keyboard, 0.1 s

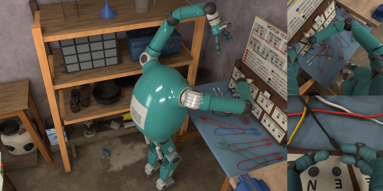R 736 1308 1436, 20 95 24, -54 -10 84, 20, tips 0 -19 129, 12 18 130, -12 18 130. L 472 738 1284, 47 85 -24, -60 11 -79, 126, tips 0 75 145, 12 -74 147, -12 -74 147. Base. Camera 1350, 0 66 75, 100 0 0

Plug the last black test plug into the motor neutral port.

-
